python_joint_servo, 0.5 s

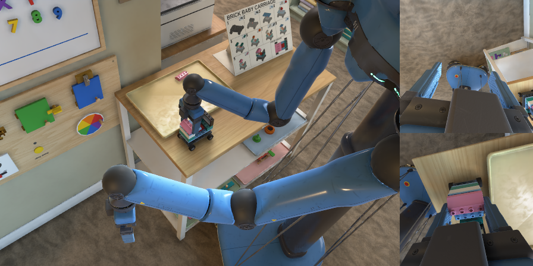R joints 18 -3 112 0 -109 -48, 395 -321 120, 0 0 -100, 49 -87 0, 63. L joints -11 40 75 0 -115 11, 635 111 261, 0 0 -100, 0 -100 0, 94. Torso joints 735. Base. Camera 568 489 1155, -16 -59 -79, -98 15 8
right.servo_j([0.322, -0.048, 1.950, -0.001, -1.901, -0.835])
right.gripper.move(0.063)
left.servo_j([-0.187, 0.697, 1.307, 0.000, -2.004, 0.186])
left.gripper.move(0.094)
torso.move(0.735)
base.move(0.000, 0.000, 0.000)

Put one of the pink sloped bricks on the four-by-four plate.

right.servo_j([0.321, -0.046, 1.946, -0.003, -1.903, -0.834])
right.gripper.move(0.076)
left.servo_j([-0.186, 0.697, 1.307, 0.000, -2.005, 0.186])
